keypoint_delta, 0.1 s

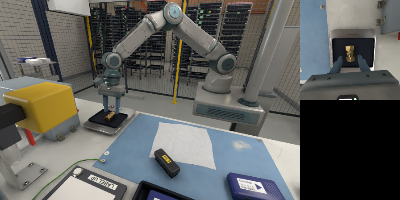R -172 319 564, -5 99 -16, -96 -1 28, 48. Camera 379, 1 42 91, 100 -2 0

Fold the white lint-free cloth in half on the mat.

R525465496496500497500501508
